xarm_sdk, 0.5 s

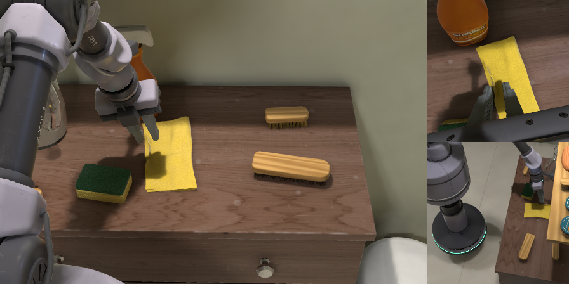R 384 -481 71, 5 -31 -95, -68 -71 20, 20. Camera -432 114 1028, 52 -49 -70, -69 -72 -1
arm.set_servo_cartesian([383.9, -481.4, 71.3, 168.1, -14.4, -40.6])
arm.set_gripper_position(157)

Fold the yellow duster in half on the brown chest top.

arm.set_servo_cartesian([381.7, -483.1, 77.7, 171.6, -14.6, -40.5])
